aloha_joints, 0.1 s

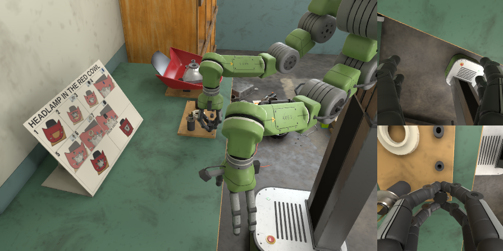R joints -35 8 36 60 133 130 -12, 468 75 31, 0 0 -100, -100 -1 0, 0, tips 19 -5 147, 18 7 147, -18 6 146, -18 -6 146. L joints 48 -17 80 47 56 -143 119, 362 507 125, 0 0 -100, 36 -93 0, 126, tips 18 74 147, 18 -74 147, -18 -74 147, -18 74 147. Torso joints 786. Base. Camera 386 979 730, 14 -78 -61, -99 -17 -2
[0.834, -0.298, 1.399, 0.827, 0.977, -2.488, 2.077, 1.00, 0.018, 0.074, 0.147, 0.018, -0.074, 0.147, -0.018, -0.074, 0.147, -0.018, 0.074, 0.147, -0.614, 0.142, 0.621, 1.043, 2.319, 2.265, -0.214, 0.00, 0.019, -0.005, 0.147, 0.018, 0.007, 0.147, -0.018, 0.006, 0.146, -0.018, -0.006, 0.146, 0.786, 0.000, 0.000, 0.000]

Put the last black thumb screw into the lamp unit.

[0.834, -0.298, 1.399, 0.827, 0.977, -2.488, 2.077, 1.00, 0.018, 0.074, 0.147, 0.018, -0.074, 0.147, -0.018, -0.074, 0.147, -0.018, 0.074, 0.147, -0.614, 0.142, 0.624, 1.043, 2.317, 2.269, -0.216, 0.00, 0.019, 0.009, 0.140, 0.018, -0.013, 0.137, -0.018, -0.012, 0.137, -0.018, 0.011, 0.137, 0.786, 0.000, 0.000, 0.000]
